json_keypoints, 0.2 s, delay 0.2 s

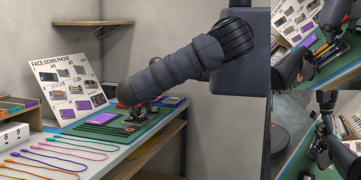R 406 -258 890, 1 7 -100, 14 99 7, 0, tips 17 40 105, 19 51 107, 7 44 68, -10 42 60, -22 40 54. L 422 -137 869, 4 -1 -100, -98 18 -4, 0, tips 18 -36 107, 19 -53 108, 7 -44 65, -10 -41 58, -21 -41 53. Base. Camera 54 1215 1291, 27 -94 -20, -96 -27 0
{"right": {"points": [404.6, -267.0, 1009.4, 404.5, -268.3, 889.0, 407.3, -248.5, 890.4], "thumb": [17.1, 39.8, 105.4], "index": [19.5, 51.4, 107.2], "middle": [6.7, 43.8, 67.5], "ring": [-10.1, 41.7, 60.0], "little": [-21.7, 40.3, 54.4]}, "left": {"points": [416.9, -136.1, 989.2, 411.9, -135.2, 868.9, 431.6, -138.7, 869.7], "thumb": [17.8, -36.2, 106.7], "index": [18.9, -53.4, 107.9], "middle": [6.5, -44.0, 65.4], "ring": [-10.3, -41.4, 58.4], "little": [-21.4, -40.8, 53.1]}, "base": [0.0, 0.0, 0.000]}

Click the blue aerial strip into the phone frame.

{"right": {"points": [410.2, -229.6, 999.5, 410.0, -231.0, 879.1, 412.8, -211.2, 880.5], "thumb": [18.0, 41.7, 104.8], "index": [20.1, 49.2, 106.0], "middle": [6.7, 43.8, 67.2], "ring": [-10.4, 42.2, 59.7], "little": [-20.6, 40.6, 54.5]}, "left": {"points": [417.0, -135.7, 988.2, 411.9, -134.7, 867.9, 431.6, -138.3, 868.7], "thumb": [17.9, -39.6, 105.1], "index": [19.5, -50.1, 106.1], "middle": [6.5, -44.0, 65.8], "ring": [-10.5, -41.8, 58.1], "little": [-20.9, -40.7, 53.1]}}
